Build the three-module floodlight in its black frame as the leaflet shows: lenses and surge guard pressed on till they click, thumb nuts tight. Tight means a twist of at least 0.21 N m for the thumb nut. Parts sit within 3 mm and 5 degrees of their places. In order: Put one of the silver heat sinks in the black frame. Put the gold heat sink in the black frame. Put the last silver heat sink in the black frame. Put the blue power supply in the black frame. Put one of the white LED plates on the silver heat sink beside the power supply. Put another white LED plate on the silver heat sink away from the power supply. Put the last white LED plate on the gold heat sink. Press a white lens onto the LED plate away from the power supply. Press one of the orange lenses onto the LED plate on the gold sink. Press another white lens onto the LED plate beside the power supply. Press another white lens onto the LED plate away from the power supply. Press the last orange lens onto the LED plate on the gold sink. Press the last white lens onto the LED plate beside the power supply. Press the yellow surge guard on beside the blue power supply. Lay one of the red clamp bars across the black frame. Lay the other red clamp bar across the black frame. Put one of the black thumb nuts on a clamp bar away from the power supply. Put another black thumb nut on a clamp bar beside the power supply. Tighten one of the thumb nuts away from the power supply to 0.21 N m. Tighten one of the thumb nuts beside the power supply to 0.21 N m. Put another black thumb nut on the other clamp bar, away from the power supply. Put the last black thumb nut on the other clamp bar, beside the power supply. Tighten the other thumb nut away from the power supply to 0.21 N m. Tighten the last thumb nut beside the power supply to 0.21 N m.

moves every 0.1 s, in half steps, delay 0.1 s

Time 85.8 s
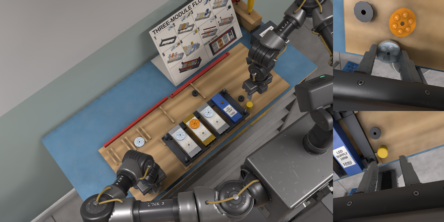C564 R562848434500600500585500553041e601748469 L456865343500600500578500563043e430767298

L529414533
L548428556
L562452576
L571472585e509468634
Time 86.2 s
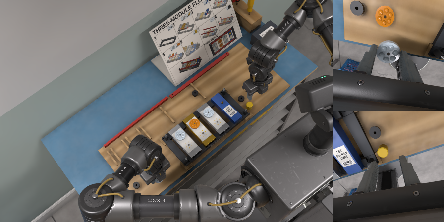C564 R562848433500600500585500553041e601748469 L463849351499600500578500563043e430758304

L575488589500500498500e517476637
L577496587e529486636
L577502585e539496633
L575512585e544506624
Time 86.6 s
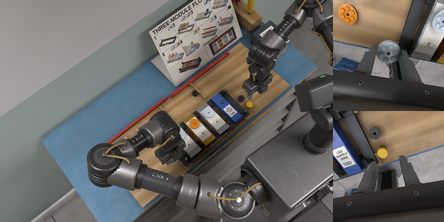C564 R562848434500600500585500553041e601748469 L478847369500600500578500563043e434753332

L566522578e545514606
L557534567
L536536543
L518534520
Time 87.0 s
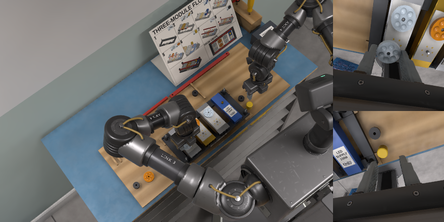C564 R562848434500600500585500553041e601748469 L491852383500600499578500563043e443756354

L504520504
hold
hold
hold
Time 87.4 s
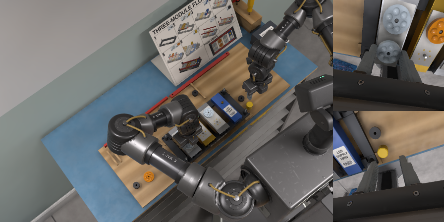C564 R562848434500600500585500553041e601748469 L492855385500600500578500563043e445760358

hold
L500504502
L498510504
L498516502
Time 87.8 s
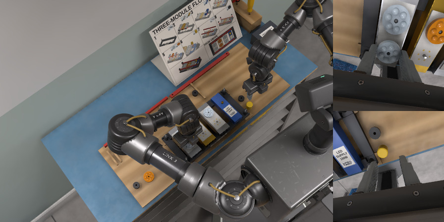C564 R562848434500600500585500553041e601748469 L493856385500600500578500563043e445760358

L500520500
L500524500
L500526500
L498518502
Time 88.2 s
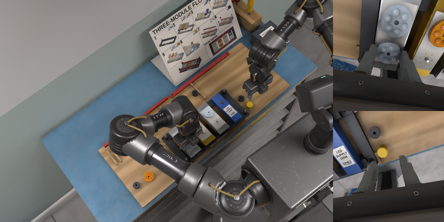C564 R563848433500600500585500553041e601748469 L493859385500600500578500563043e445763359

hold
L500508502
L500500502
L500494502
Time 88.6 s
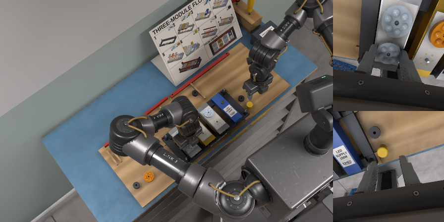C564 R563848433500600500585500553041e601748469 L492859385500600500578500563042e445763359

L500492502
L500490502
hold
L500496500
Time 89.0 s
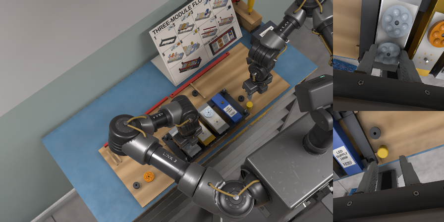C564 R562848434500600500585500553041e601748469 L492858385500600500578500563042e445763358

hold
hold
L500504500
L500510500500500502511
hold
